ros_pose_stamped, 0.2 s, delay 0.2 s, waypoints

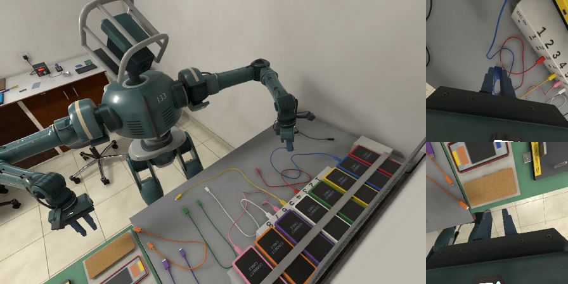R 332 -329 119, 17 4 -99, 14 -99 -1, 23. L 387 474 129, 14 15 -98, 72 -69 0, 15. Base. Camera 852 -43 766, -70 27 -66, 44 89 -10
right_pose: {position: {x: 0.3321, y: -0.3288, z: 0.1188}, orientation: {x: -0.994, y: -0.068, z: -0.086, w: 0.012}}
right_gripper: {position: 0.0232}
left_pose: {position: {x: 0.3867, y: 0.4738, z: 0.1290}, orientation: {x: -0.914, y: -0.391, z: -0.094, w: 0.043}}
left_gripper: {position: 0.0148}
base: {forward: 0.0000, left: 0.0000, turn_left: 0.000}

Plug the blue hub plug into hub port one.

right_pose: {position: {x: 0.3322, y: -0.3288, z: 0.1187}, orientation: {x: -0.994, y: -0.066, z: -0.088, w: 0.010}}
left_pose: {position: {x: 0.4582, y: 0.4811, z: 0.1400}, orientation: {x: -0.985, y: -0.137, z: -0.101, w: 0.015}}
left_gripper: {position: 0.0000}
base: {forward: -0.0001, left: 0.0001, turn_left: 0.000}
